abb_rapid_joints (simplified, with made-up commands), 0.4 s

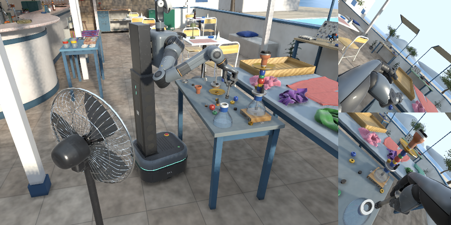R joints -46 34 69 133 72 -83 -9, 215 -603 989, -1 -9 -100, 97 -25 1, 3, tips 17 38 122, 25 58 124, 6 55 124, -14 43 56. L joints -10 30 43 132 87 -65 56, 477 374 1112, 42 -89 -17, -90 -43 0, 36, tips 17 -20 124, 26 -73 125, 6 -73 124, -13 -40 67. Torso joints 619. Base. Camera -741 -1641 1492, 41 79 -45, 88 -47 -1
T_ROB_R: MoveAbsJ [-46.4,34.0,68.7,133.3,72.2,-83.0,-8.6], v10, fine, tool0;
T_ROB_R: g_MoveTo 2.6;
T_ROB_R: Set_thumb [16.5,37.7,122.4];
T_ROB_R: Set_index [24.5,58.2,124.0];
T_ROB_R: Set_middle [5.6,55.3,123.9];
T_ROB_R: Set_ring [-13.6,43.2,56.5];
T_ROB_L: MoveAbsJ [-9.8,30.0,42.9,132.0,87.5,-64.8,55.8], v10, fine, tool0;
T_ROB_L: g_MoveTo 36.2;
T_ROB_L: Set_thumb [17.1,-20.3,123.6];
T_ROB_L: Set_index [25.9,-73.0,124.8];
T_ROB_L: Set_middle [5.6,-72.9,124.4];
T_ROB_L: Set_ring [-13.1,-40.3,66.8];
Set_torso [619.4];
Set_base [0.0,0.0,0.0];

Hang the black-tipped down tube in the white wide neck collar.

T_ROB_R: MoveAbsJ [-47.7,31.3,66.2,133.4,68.7,-80.6,-12.5], v80, fine, tool0;
T_ROB_R: g_MoveTo 0.0;
T_ROB_R: Set_thumb [19.0,56.4,115.4];
T_ROB_R: Set_index [23.5,46.0,119.2];
T_ROB_R: Set_middle [5.6,46.3,119.3];
T_ROB_R: Set_ring [-13.5,42.8,56.4];
T_ROB_L: g_MoveTo 36.1;
T_ROB_L: Set_thumb [16.9,-19.9,123.6];
T_ROB_L: Set_index [25.9,-72.5,124.7];
T_ROB_L: Set_middle [5.6,-73.0,124.4];
T_ROB_L: Set_ring [-13.2,-40.3,66.5];
